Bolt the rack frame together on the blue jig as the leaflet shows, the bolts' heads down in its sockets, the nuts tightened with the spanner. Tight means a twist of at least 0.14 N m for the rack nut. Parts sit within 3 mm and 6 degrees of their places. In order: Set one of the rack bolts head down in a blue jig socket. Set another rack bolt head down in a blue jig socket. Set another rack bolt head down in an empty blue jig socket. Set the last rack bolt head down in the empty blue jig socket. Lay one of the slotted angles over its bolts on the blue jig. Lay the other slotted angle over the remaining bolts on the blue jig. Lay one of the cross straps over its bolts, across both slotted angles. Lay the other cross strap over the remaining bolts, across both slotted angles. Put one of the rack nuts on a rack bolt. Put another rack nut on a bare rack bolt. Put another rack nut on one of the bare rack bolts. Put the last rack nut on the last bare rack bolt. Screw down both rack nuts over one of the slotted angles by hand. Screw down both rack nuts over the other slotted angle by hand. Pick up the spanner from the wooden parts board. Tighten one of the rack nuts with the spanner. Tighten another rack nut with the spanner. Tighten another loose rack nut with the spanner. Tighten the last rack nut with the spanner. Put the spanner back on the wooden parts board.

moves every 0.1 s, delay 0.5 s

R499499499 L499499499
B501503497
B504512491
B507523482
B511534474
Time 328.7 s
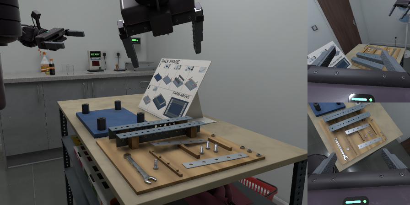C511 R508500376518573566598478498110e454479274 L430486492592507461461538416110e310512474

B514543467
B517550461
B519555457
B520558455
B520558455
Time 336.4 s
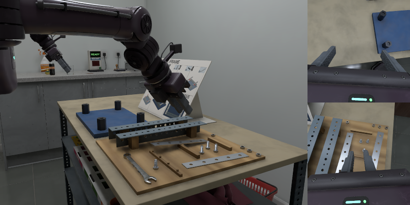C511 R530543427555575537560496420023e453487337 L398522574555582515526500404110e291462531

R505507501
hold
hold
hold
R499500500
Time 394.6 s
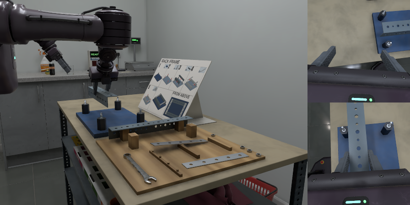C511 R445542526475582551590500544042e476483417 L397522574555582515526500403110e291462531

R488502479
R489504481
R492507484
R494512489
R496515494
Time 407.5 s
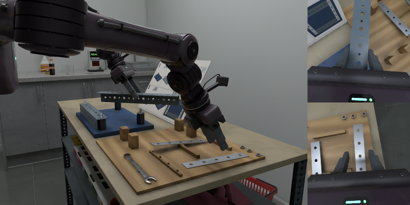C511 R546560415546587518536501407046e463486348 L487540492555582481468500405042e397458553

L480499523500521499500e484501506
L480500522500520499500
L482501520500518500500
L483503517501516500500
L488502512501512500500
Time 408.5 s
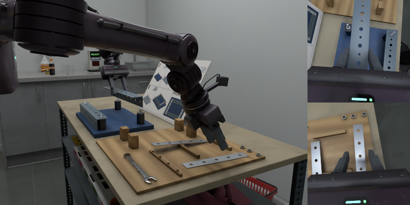C511 R546560415547587518536500407046e463486348 L468541513527582449412500453042e377459563

L501499503
L503499507
L506500514
L509501519
L510503520
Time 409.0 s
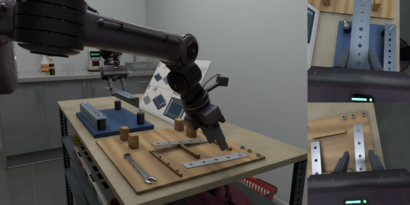C511 R546560415547587518536500407046e463486348 L468542514526582449411500455042e377459563

L510505520
L508509516e512513499
L505513511e509516501
L501516506500500499500e508514500
L499516502
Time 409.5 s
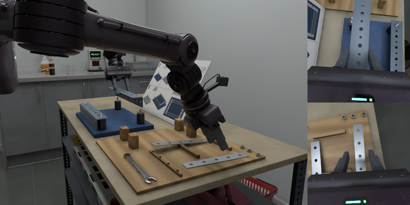C511 R546560415547587518536500407046e463486348 L472543522526582448411500455042e380459563

L499512500
L499507500
hold
L498499500
hold
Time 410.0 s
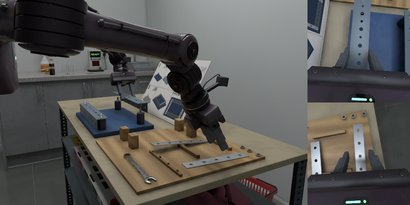C511 R546560415547587518536500407046e463486348 L475552527526582448410500456042e383466563

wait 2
L498499500
L498501500
L498503500
L499503500
L499502500
L499502500
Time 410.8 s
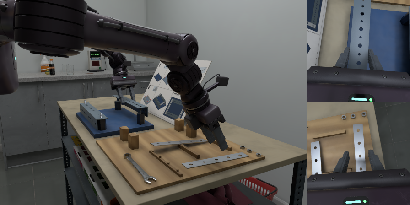C511 R546560415547587518536500407046e463486348 L476554527526582448411500455042e384467563

L498503500
L498503500
L498503500
L499503500
L499502501
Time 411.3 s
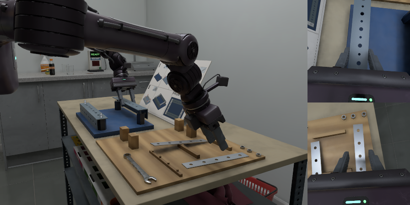C511 R546560415547587518536500407046e463486348 L476557527526582448411500455042e385468563

L498501501
L498501500
hold
hold
hold
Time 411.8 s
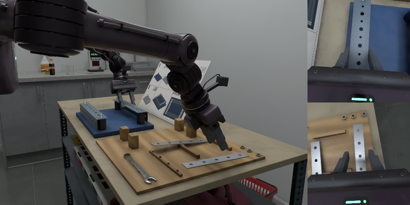C511 R546560415547587518536500407046e463486348 L476560527526582448410500455042e385469563

L499500500500500500518
hold
hold
hold
hold
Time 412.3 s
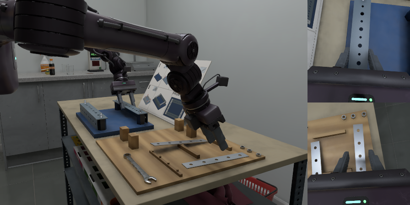C511 R546560415547587518536500407046e463486348 L475560527526582448410500455042e385470563

hold
hold
L498499500
hold
hold
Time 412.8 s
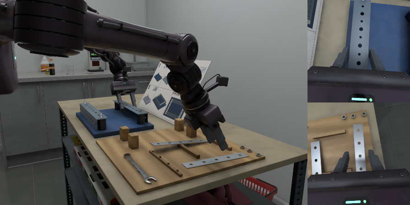C511 R546560415547587518536500407046e463486348 L476561527526582448410500456060e386470562

L499495500
R499498500499501500500 L498489501
L493479503500497500500
L486472507500494500500
L474471514500488500500
L463474521500482500500
L455479529500476500500
L452484535500473500500
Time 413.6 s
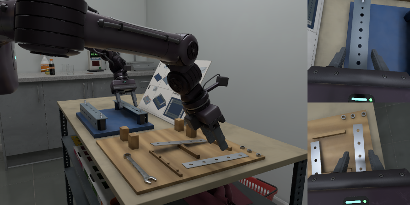C511 R547560415547587517535500406046e464486349 L475557528526582449411500455060e383468563

R499499500 L454483542500472500500
L458480547500471500500
L460479550500471501500
L460479551499473501500
L457479548500474501500
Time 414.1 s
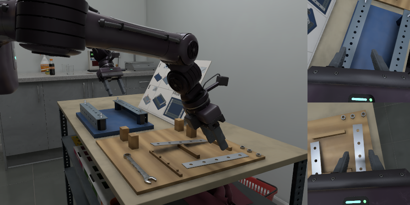C511 R546560415547587517535500406046e464486349 L457544539542582461431501428060e349469569

L453480543500475501500
L448481530500477500500
L444483516500479501500e467517474
L445485502500482501500e467506471
L451488493500485501500e467501468
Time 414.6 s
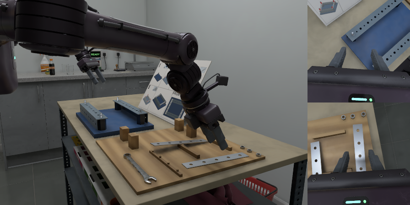C511 R546560415547587517535500406046e464486349 L434533566557581487478500402060e320485562

L464491491500489501500e475497474
L477495492500494501500e485494483
L490498496e492494492
L497499499e498496499
Le501499502
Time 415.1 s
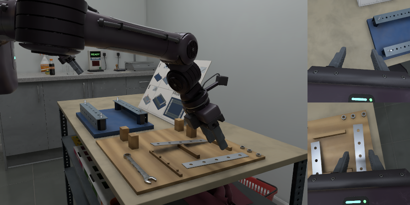C511 R546560415547587517535500406046e464486349 L406523577557582510518500402060e300494545

L499499500500500500500
hold
hold
L500499498
R500500498
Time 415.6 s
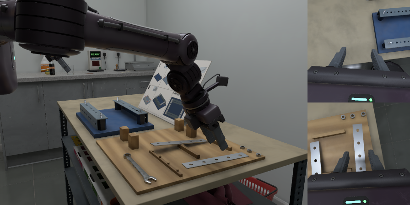C511 R546560415547587517535500406046e464486349 L397522574555582515526500403060e295492540

hold
hold
hold
R499503500
R499507500
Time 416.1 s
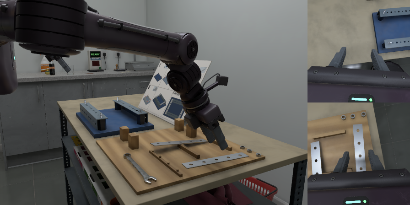C511 R546560415547587517535500406046e464486349 L397521574555582515526500403060e295492540

R499512499
R499515499
R499516499
R499513500
R499508500
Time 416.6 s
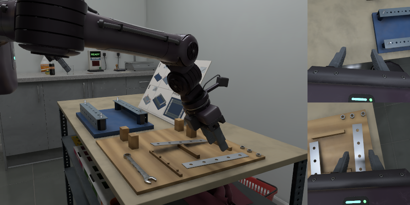C511 R546562415547587517535500406046e464487349 L397522574555582515526500403060e295492540

R499505500
hold
hold
hold
R499499499500500499495
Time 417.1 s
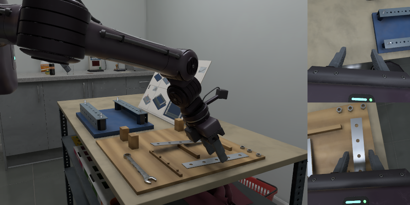C511 R547569415547587517535500406046e464489350 L397521574555582515526500403060e295492540

hold
hold
hold
hold
R500499500501500500495
hold
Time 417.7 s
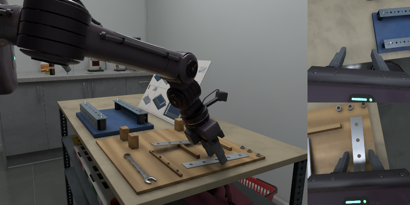C511 R546570415547587517535499406046e464489350 L397522574555582515526500403060e295492540

R499499499500500500495
hold
R499499500500500500495
hold
hold
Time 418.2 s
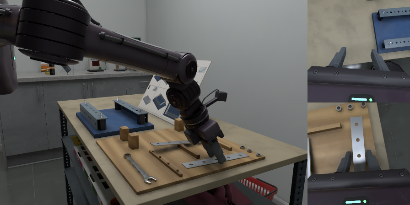C511 R547570415547586518535500406036e464489350 L397522574555582515526500403060e295492540

hold
R499500500500500500495
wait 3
R499495499
R499489500
R498478501
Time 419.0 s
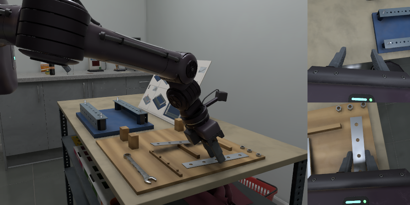C511 R546570415547587517535500406030e464489350 L397521574555582515526500403060e295492540

R495469503
R489462508
R483461514500499500500
R475466523
R467475530500499500500
R461485535
R459493538500498500500e511497515
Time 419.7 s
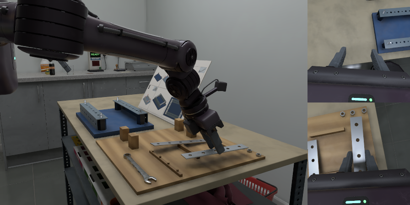C511 R545559416547586518535500406030e463486348 L397521574555582515526500403060e295492540

R458498539e513497522
R457499538500498500500e514499525
R456500538e516496530
R456500539500498501500e517486536
R457499539e516473543
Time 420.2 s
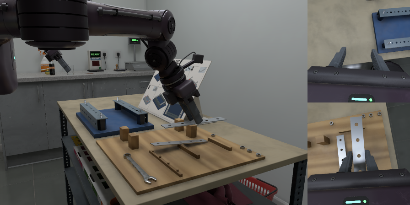C511 R528546432547586519537500407030e466483352 L397521574555582515526500403060e295492540

R457498539500498500500e513466549
R457499538500498500500e508463553
R458499537500498500500e501459557
R461499533e494461556
R466498529500499501500e491472548
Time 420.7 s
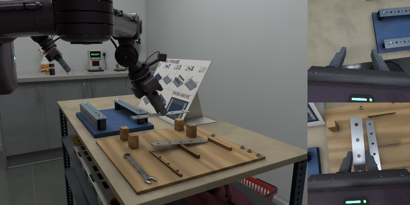C511 R505546454546587520540500408030e475476370 L397521574555582515526500403060e295492540

R475498521e493485534
R484499512501499500500e494491521
R493499504e496494510
R498499500
hold
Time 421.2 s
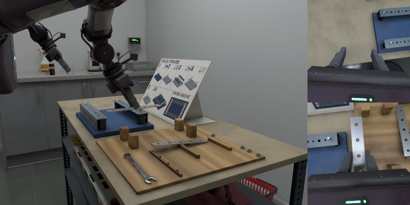C511 R483546475546586521543499410030e475457400 L397522574555582515526500403060e295492540

hold
hold
hold
R498500502
R496501505
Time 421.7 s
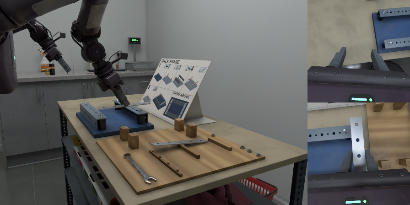C511 R477545481545586522544500410030e474454405 L397522574555582515526500403060e295492540

R493503511
R491505515
R492507514
R494508511
R496507505
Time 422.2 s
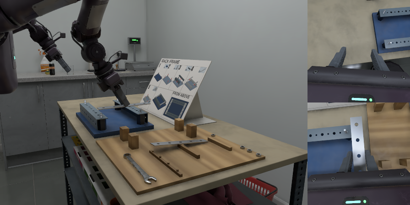C511 R477546482545586522544500410030e473454407 L397522574555582515526500403060e295492540

R498505500
hold
hold
hold
hold
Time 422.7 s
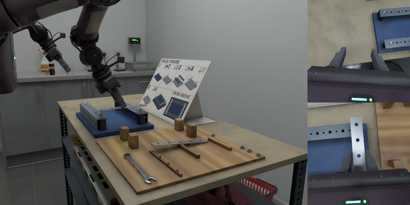C511 R473550489545586522544500410030e472457416 L397522574555582515526500403060e295492540

R500500499
R500501499
R499503499
R499504499
R500504499
R500503499
R499503499
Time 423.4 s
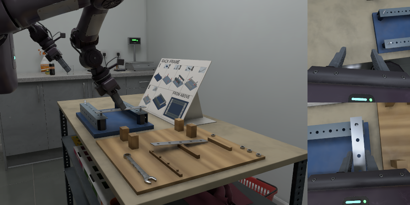C511 R473551489545586522544500410030e472458416 L397522574555582515526500403060e295492540

R499504498
R499504498
R500504499
R500503499
hold
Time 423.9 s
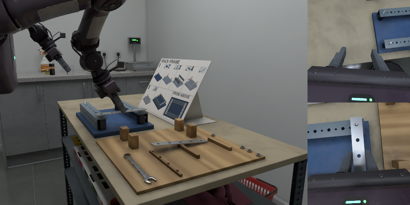C511 R473554489545586522544500410030e473459417 L397522574555582515526500403060e295492540

hold
hold
hold
hold
R500499498
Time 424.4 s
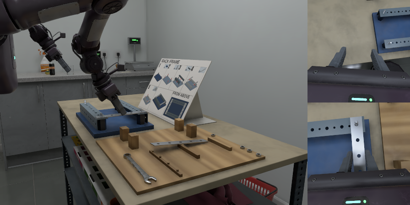C511 R473556489545586522544500410030e473460418 L397522574555582515526500403060e295492540

hold
hold
R500499499
hold
R500500499500500500515
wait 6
